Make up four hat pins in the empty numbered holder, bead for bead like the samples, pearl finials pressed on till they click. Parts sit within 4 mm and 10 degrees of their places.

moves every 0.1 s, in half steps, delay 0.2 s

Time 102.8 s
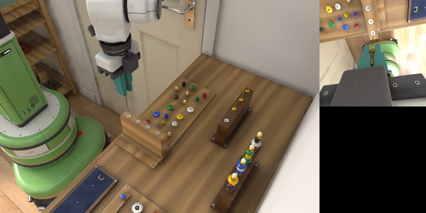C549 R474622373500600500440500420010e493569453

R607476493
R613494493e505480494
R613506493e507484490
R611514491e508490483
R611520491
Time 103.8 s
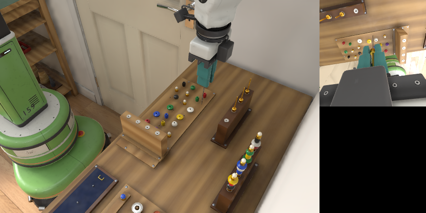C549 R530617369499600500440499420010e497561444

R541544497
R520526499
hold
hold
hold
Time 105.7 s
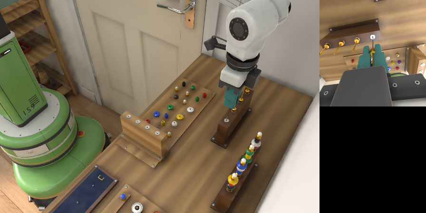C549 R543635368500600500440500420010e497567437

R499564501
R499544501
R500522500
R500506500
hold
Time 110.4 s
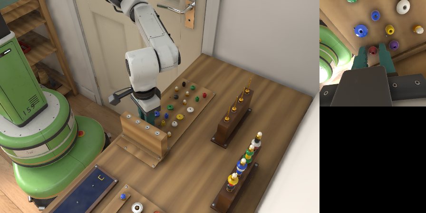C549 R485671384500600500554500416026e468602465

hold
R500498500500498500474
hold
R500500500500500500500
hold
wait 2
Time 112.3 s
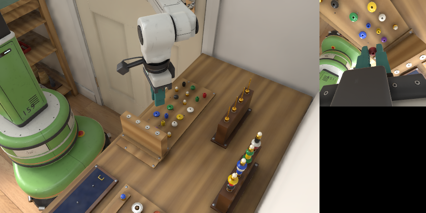C549 R498645386500600500528500404016e480583466

R581462509500536500500
R583466511500536500500
R585470511499538499500
R587474512499538499500e523460483
R587478512501536499500
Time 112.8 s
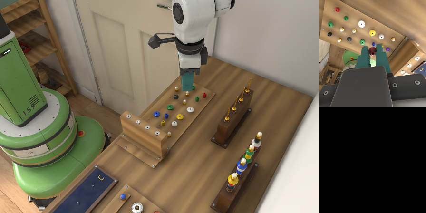C549 R520635389499600500495500400016e487573464

R587482512501536499500
R587486512499538499500
R590490512499538499500
R590496512501536499500
R585502511501534499500
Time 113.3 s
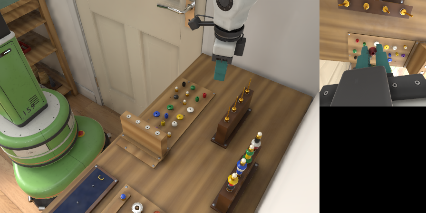C549 R541630392499600500465500406016e492566458

R570506510500528497500
R550508508500520497500
R527504506
R509502502
hold
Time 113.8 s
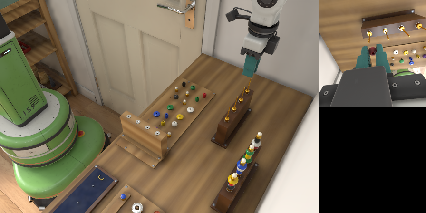C549 R561631395500600500441500419016e496564446

hold
R500514500
R500526500
R499528499e501508493
R499524499
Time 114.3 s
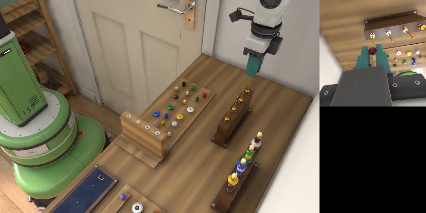C549 R562632395500600500440500420016e496564445

R500536500
R500550500
R499550499
R500540500
R500522500
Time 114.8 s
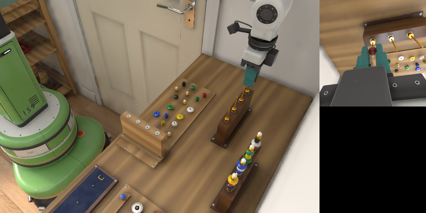C549 R562642395500600500440500420016e496569443

R500506500
hold
hold
R499500501500500500514
hold
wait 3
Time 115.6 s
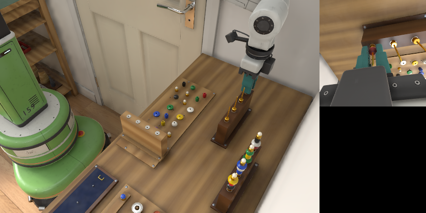C549 R562647395500600500440500420016e495571441

R500500500
R499488499
R496466499
R472454504
R431464507e485486573
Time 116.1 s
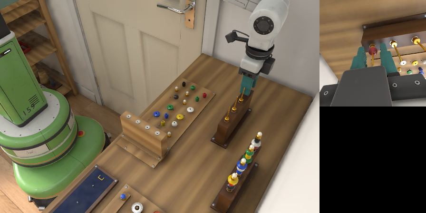C549 R562647395500600500440500420030e495571441

R400484508
R387502510
R387516510
R387526510e461522560
R390534510
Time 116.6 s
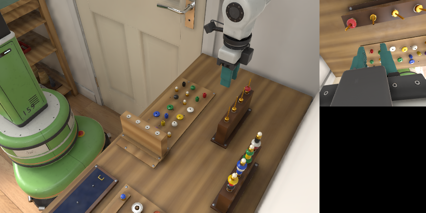C549 R541641397501600500440501420030e488572462

R393542510
R397552508
R407560507
R427560506e470532518
R451552503
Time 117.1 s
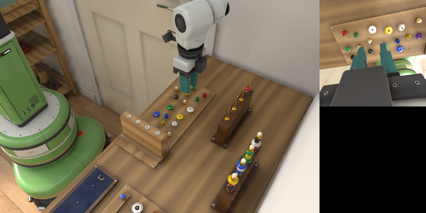C549 R513651399501600500440501420030e477581474

R473536502
hold
R499502501
hold
hold
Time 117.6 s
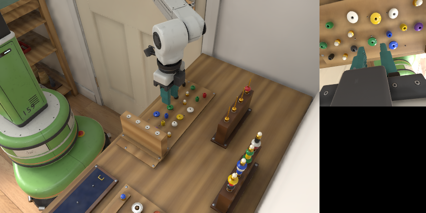C549 R504661400501600500440500420030e474584475

hold
R500518500
R500536500
R499544499
R499540499
R499530501
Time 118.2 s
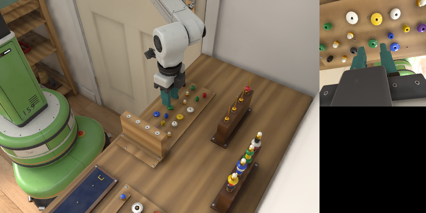C549 R504666400500600500440500420030e473588474

R500520500
hold
R500502500
hold
hold
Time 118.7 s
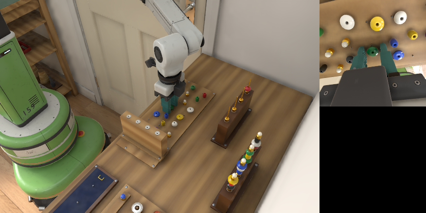C549 R504672400500600500440500420030e472590473

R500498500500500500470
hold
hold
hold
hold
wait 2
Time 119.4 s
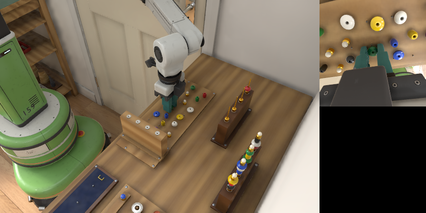C549 R504672400500600500440500420020e472590473

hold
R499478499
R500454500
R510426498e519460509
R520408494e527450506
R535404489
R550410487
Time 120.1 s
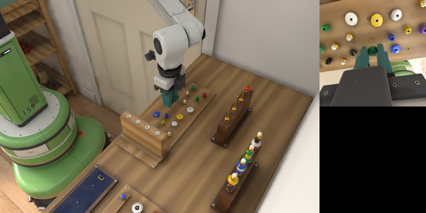C549 R504663400501600500440500420020e473586474

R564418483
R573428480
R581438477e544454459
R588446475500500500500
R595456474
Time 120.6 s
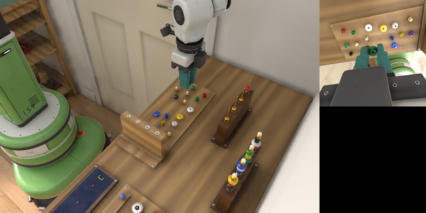C549 R521639395500600500440500420020e485571468

R597466475
R598478473
R594490475
R576502480e523486437
R552508488
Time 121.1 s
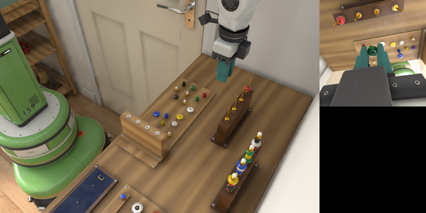C549 R543629389499600500440500420020e493565454

R527508495
hold
hold
hold
hold
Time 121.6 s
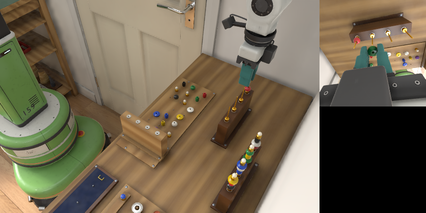C549 R555630386500600500440500420020e497564444

R500516500
R500532500
R500536500
R500528500
R500536500
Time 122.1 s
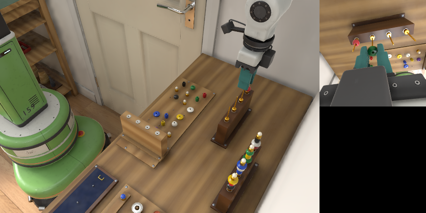C549 R556636386500600500440500420020e496566442

R500550500
R500552500
R499544501
R499524501
hold
